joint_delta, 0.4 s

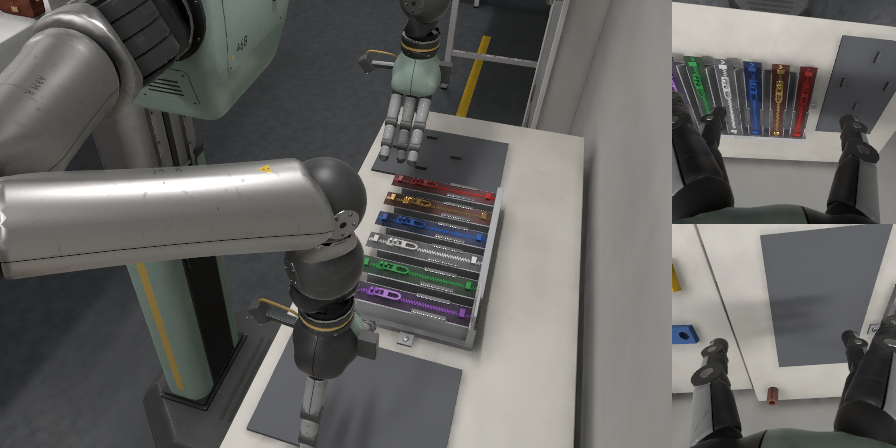R joints 116 78 -127 127 -77 -3 47, 378 -388 122, 1 1 -100, 1 100 1, 126, tips 0 -76 145, 23 102 130, 0 74 147, -23 103 129. L joints 115 27 -108 134 -70 12 106, 365 95 201, 0 1 -100, 0 100 1, 126, tips 0 75 145, 23 -102 129, 0 -74 147, -23 -102 129. Torso joints 805. Base. Camera 511 -760 761, -23 70 -67, 95 31 0

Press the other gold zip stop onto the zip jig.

done
